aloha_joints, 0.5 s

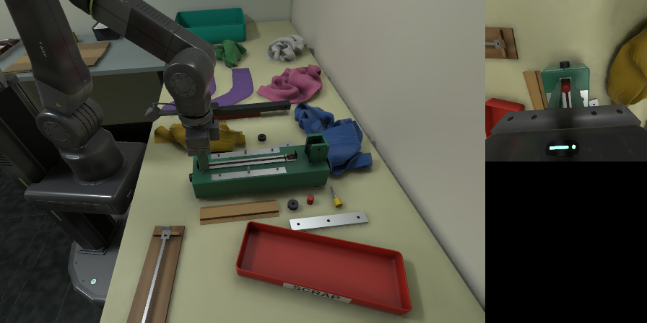R joints 4 22 100 -1 59 -16, 441 -97 86, -3 -1 -100, -20 98 0, 15. Torso joints 329. Base. Camera 597 -527 529, -10 70 -71, 99 10 -4
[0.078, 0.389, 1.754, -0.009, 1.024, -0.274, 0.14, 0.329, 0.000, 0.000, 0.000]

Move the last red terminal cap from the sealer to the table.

[0.058, 0.447, 1.676, -0.046, 1.184, -0.238, 0.00, 0.329, 0.000, 0.000, 0.000]
